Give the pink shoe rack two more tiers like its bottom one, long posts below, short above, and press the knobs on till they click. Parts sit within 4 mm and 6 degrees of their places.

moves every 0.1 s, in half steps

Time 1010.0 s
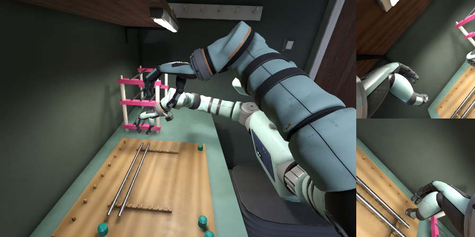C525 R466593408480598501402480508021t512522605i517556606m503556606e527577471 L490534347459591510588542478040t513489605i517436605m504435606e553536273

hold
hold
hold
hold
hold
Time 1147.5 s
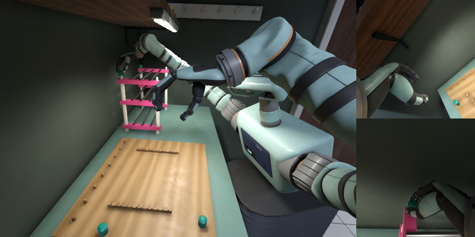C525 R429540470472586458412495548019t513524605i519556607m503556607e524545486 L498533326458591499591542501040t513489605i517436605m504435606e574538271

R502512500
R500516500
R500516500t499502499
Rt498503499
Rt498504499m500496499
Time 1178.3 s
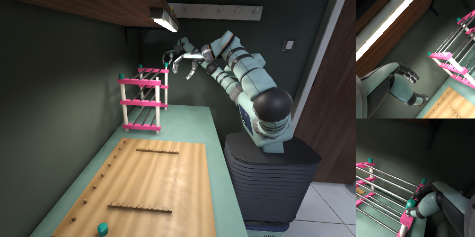C525 R482539563488585449401490507020t513524605i519557607m503556608e570547576 L506533424459591509588542479040t513489605i517436605m504435606e566538353

R502500496504500498500
R502504498
R502506498
R504508498
R504508498
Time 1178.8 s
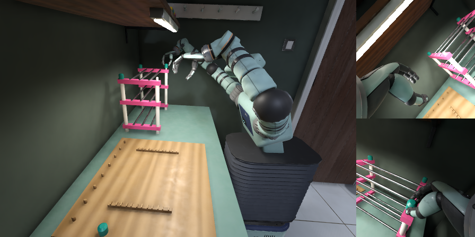C525 R482542563489586450401491506020t513524605i519557607m503556608e571548577 L506533424459591509588542479040t513489605i517436605m504435606e566538353

R502510498
R502512498
R504508498
R504502498
hold
hold
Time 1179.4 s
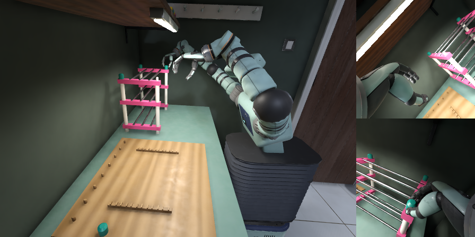C525 R482544563489586450401491506020t513524605i519557607m503556608e572550578 L506533424459591509588542479040t513489605i517436605m504435606e566538353

Rt500501500i500498500m500498500
Rt500499500i500499500m500499500
Ri500501500m500501500
Rt500499500i500502500m500502500
Rt500498500i500503500m500503500
R502496498t500497500i500503500m500503500
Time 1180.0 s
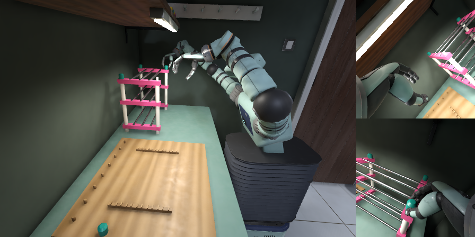C525 R482545563489586450401491506024t513522606i519559607m503558608e572550578 L506533424459591509588542479040t513489605i517436605m504435606e566538353

Rt500493499i499506498m500506498
Rt500495499i499504498
Ri499502498m500503498
Ri500499499m500500499
Rt499500500
Rt500501500
Ri500499500
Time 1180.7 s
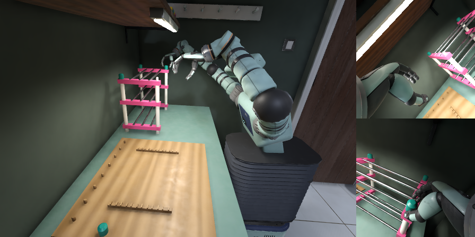C525 R482545563489586450401491506033t513516605i518563605m503562605e572550578 L506533424459591509588542479040t513489605i517436605m504435606e566538353

hold
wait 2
R502490498
R502480498
R504474496
R504472498
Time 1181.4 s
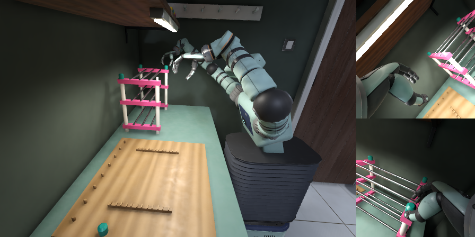C525 R482541563489586450401491506032t513517605i518562605m503562605e571548577 L506533424459591509588542479040t513489605i517436605m504435606e566538353

R502476498
hold
hold
hold
R504496496516502503500t500506500i500496500m500495500
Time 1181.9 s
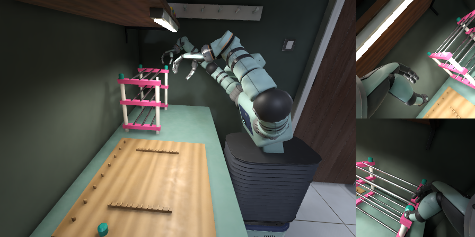C525 R482539563488587451401490507032t513517605i518562605m503562605e570547575 L506533424459591509588542479040t513489605i517436605m504435606e566538353

R504496494530504506500
R507496492533506508500i500496500m500495500
R507498490535506509500t500505500i500496500m500495500e514492505
R505498490536506507500t500505500i500496500m500495500e510490501
R505498490534506506500i500496500m500495500
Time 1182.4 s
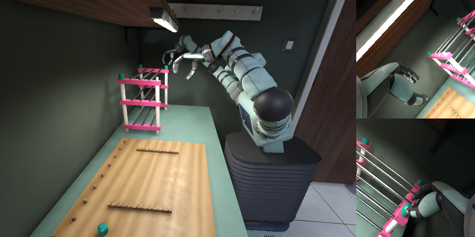C525 R483539562480596483402481507016t513525605i518555605m503554605e574545577 L506533424459591509588542479040t513489605i517436605m504435606e566538352

R505500490534506506500t500505500i500496500m500495500
R505500492532504506500t500505500i500496500m500495500
R504502496520502503500t500505500i500496500m500495500
R502506498i500496500
R500510500i500496500
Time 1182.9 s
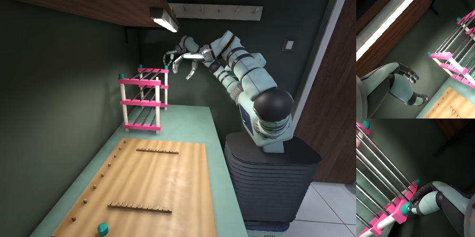C525 R483541561475597502403475506005t513531605i518550605m503548605e575545578 L506533424459591509588542479040t513489605i517436605m504435606e566538352

R500514502t500504499i500499500m500498500
R498522504t500508497i499497499m501496499
R494526504t501512496i499495498m501494498
R492530505
R490532505
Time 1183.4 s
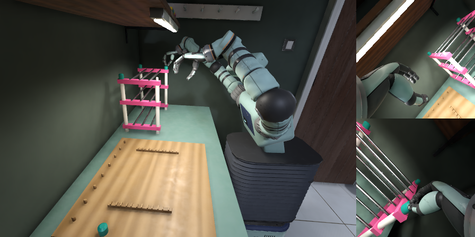C525 R483541561474597502404474506001t514534604i517545604m503551605e576545578 L507533424459590510588543479040t513489605i517436605m504435606e566538352

hold
hold
hold
hold
R491536509
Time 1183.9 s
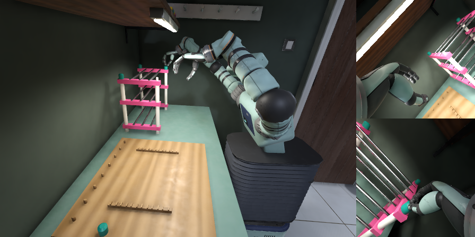C525 R483541561474596502404474506001t514534604i517545604m503551605e575546578 L506533423459591510588542479040t513489605i517436605m504435606e565538353

R489540509
R489540509
hold
hold
R487544509
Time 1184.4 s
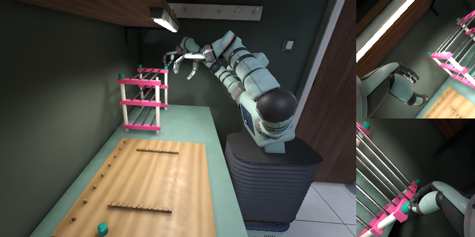C525 R483541561473596502404473506001t514535604i517545604m503551605e575546578 L507533423459590510588543479040t513489605i517436605m504435606e565538353

R487546509
R493506508500500500500 L493500508
hold
hold
hold
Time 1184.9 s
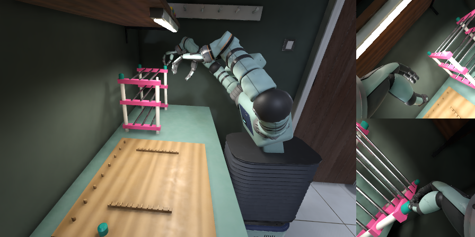C525 R482541562472596502404472506000t513536604i517545604m504548605e575546578 L505533424459591510588542479040t513489605i517436605m504435606e565538353

R502508500498500498500
Rm500496499
R500506500498500496500t500502499i500501500m500501501
R502502500498500494500t500490501i500509501m500510501
R500500500498500494500t499480501i501517501m500513501
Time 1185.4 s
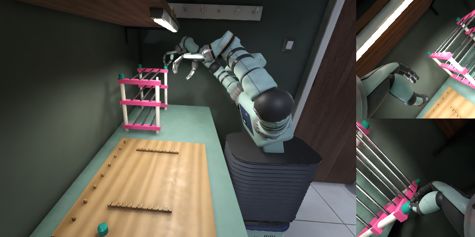C525 R483541562475597501403475506003t513534604i517550605m504548604e575545578 L506533424459591509588542479040t513489605i517436605m504435606e566538352

R502498498498500496500t499478501i501517501m500518501
R502496500488498495500m500517501
R502494502474496494500t500492500i500505500m500509500
R502496504466496494500m500503500
R500500506464494493500
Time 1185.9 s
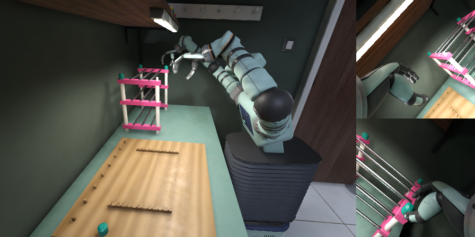C525 R483541562480597485402481507038t512515604i518565605m504565605e574545577 L506533424459591509588542479040t513489605i517436605m504435606e566538352

R498500506464494493500
R498498504466494494500
R500500504466494494500
R500500504466494494500
R500510504476496496500
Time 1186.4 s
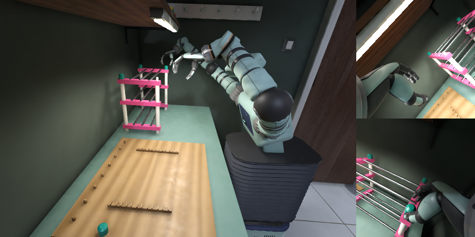C525 R482541563489586451401491506038t512514604i518565605m504565605e570547576 L506533424459591509588542479040t513489605i517436605m504435606e566538352

R500520500
R502524498
R504522498
R504512498
R502504498500500498500
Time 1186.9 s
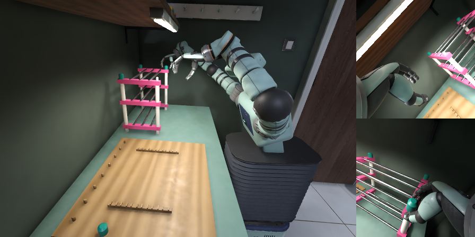C525 R482546563489585449401491506038t512514604i518565605m504565605e572551579 L506533424459591509588542479040t513489605i517436605m504435606e566538352

hold
hold
Rt501504500i500497500m500497500
Rt501506501i501497501m499497501
Rm499497501
Rt501507500i501497501m499497501
